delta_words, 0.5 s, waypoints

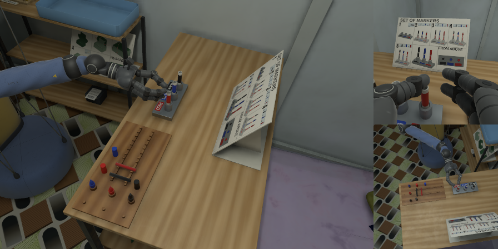R -36 733 807, 96 24 -16, -17 4 -98, 20, tips 0 -22 176, 15 21 178, -15 20 178. Base. Camera 886, 6 76 65, 100 -8 0

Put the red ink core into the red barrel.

R left 42 down 24 near 106 cw 3 tipleft 33 open 1t500500500i500500500m500500500 B500500500
